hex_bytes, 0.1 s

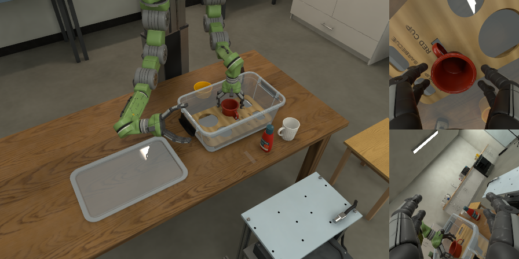R -37 890 886, 99 -14 -4, 9 79 -60, 124, tips 18 -70 147, 18 70 147, -18 69 147, -18 -70 147. L 180 1096 1234, 1 100 -1, -99 1 11, 102, tips 18 59 146, 18 -59 146, -18 -59 147, -18 59 147. Base. Camera 1939, 0 72 69, 100 0 0

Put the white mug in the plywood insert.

80080080080080080004080080080080080080080080080080080080080A7F56FB8468EB8CA2DF800800800800800800800800800800800800800800800
